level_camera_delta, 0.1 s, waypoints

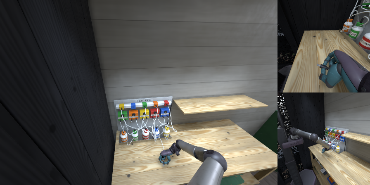R 223 967 434, -17 85 -50, -94 0 33, 1, tips 18 35 106, 18 57 108, 6 45 63, -10 43 56, -22 41 51. Base. Camera 1010, 0 47 88, 100 0 0

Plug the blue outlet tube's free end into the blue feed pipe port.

R485451508495514501499t503520487i505481487m500500500r500500500l501499501 B500500500
